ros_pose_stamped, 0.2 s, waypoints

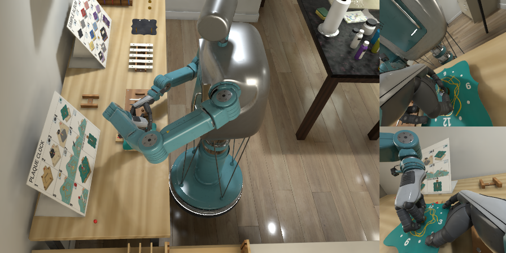R 393 65 36, 0 83 -55, 100 1 0, 51, tips 17 -1 124, 16 94 126, 5 35 76. L 390 125 28, 1 0 -100, 91 42 1, 11, tips 18 -28 107, 18 -63 108, 7 -45 63. Base. Camera 313 1066 1333, -9 -60 -79, -100 4 8
right_pose: {position: {x: 0.3935, y: 0.0646, z: 0.0360}, orientation: {x: -0.621, y: -0.626, z: -0.334, w: 0.334}}
right_gripper: {position: 0.0505}
right_thumb: {thumb_x: 0.0173, thumb_y: -0.0011, thumb_z: 0.1244}
right_index: {index_x: 0.0164, index_y: 0.0942, index_z: 0.1259}
right_middle: {middle_x: 0.0053, middle_y: 0.0347, middle_z: 0.0757}
left_pose: {position: {x: 0.3900, y: 0.1247, z: 0.0277}, orientation: {x: 0.538, y: 0.843, z: 0.002, w: 0.003}}
left_gripper: {position: 0.0110}
left_thumb: {thumb_x: 0.0178, thumb_y: -0.0283, thumb_z: 0.1073}
left_index: {index_x: 0.0180, index_y: -0.0635, index_z: 0.1078}
left_middle: {middle_x: 0.0067, middle_y: -0.0451, middle_z: 0.0626}
base: {forward: 0.0000, left: 0.0000, turn_left: 0.000}

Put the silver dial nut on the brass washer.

right_pose: {position: {x: 0.3933, y: 0.0647, z: 0.0328}, orientation: {x: -0.623, y: -0.629, z: -0.327, w: 0.331}}
right_gripper: {position: 0.0514}
right_thumb: {thumb_x: 0.0150, thumb_y: -0.0008, thumb_z: 0.1244}
right_index: {index_x: 0.0151, index_y: 0.0931, index_z: 0.1256}
right_middle: {middle_x: 0.0053, middle_y: 0.0346, middle_z: 0.0757}
left_pose: {position: {x: 0.3913, y: 0.1252, z: 0.0279}, orientation: {x: 0.320, y: 0.947, z: 0.003, w: 0.002}}
left_gripper: {position: 0.0117}
left_thumb: {thumb_x: 0.0177, thumb_y: -0.0270, thumb_z: 0.1072}
left_index: {index_x: 0.0180, index_y: -0.0637, index_z: 0.1077}
left_middle: {middle_x: 0.0067, middle_y: -0.0447, middle_z: 0.0630}
base: {forward: -0.0003, left: 0.0003, turn_left: 0.000}
